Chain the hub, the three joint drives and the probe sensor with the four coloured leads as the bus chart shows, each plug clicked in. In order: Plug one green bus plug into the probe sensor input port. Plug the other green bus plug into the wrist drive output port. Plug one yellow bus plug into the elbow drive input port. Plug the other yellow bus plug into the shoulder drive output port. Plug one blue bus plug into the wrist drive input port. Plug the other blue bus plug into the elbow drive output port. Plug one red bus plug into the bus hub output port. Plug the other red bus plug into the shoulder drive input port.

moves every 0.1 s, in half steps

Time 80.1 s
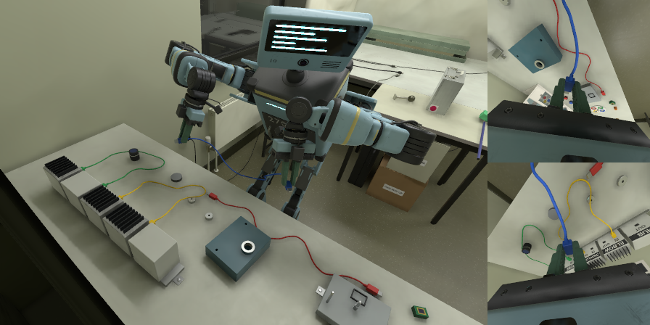C539 R456632438469594484545499411016e442584519 L542631388498593463599506509016e616591392

R464478497500462502500 L416474554500528500500
R466478496500464500500 L417474552500528500500
R470480496498466500500e493500525 L423476548500526502500
R474484497498472500500e496498518 L438482540500522502500
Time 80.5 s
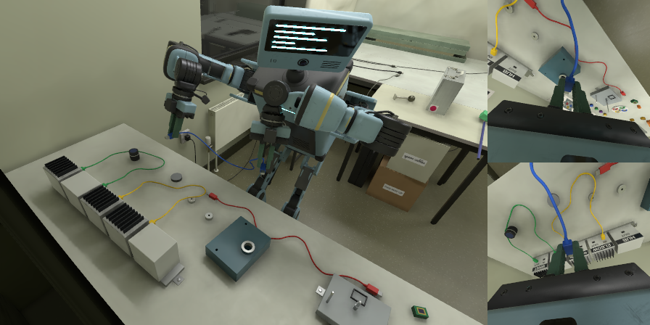C539 R448627437476593474570499429016e440586525 L521625401490593465599506486016e600587395

R482486498500480500500e497502510 L456486530500516500500
R490494499500490500500e497504504 L476492517500508500500
R496498499500496500500e498504502 L489498505500504500500
L498500500
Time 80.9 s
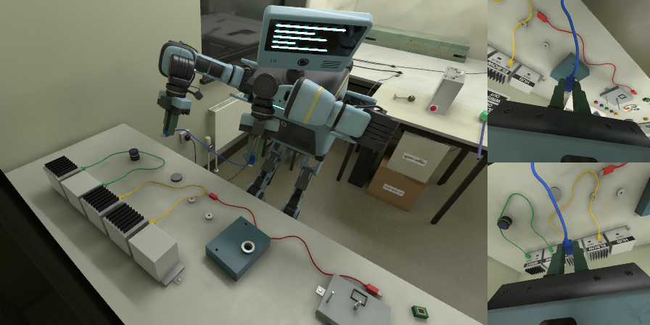C539 R445625437479593472577498436016e439586527 L515623406487593466597506478016e594586397

hold
hold
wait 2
B503498498
B510492492
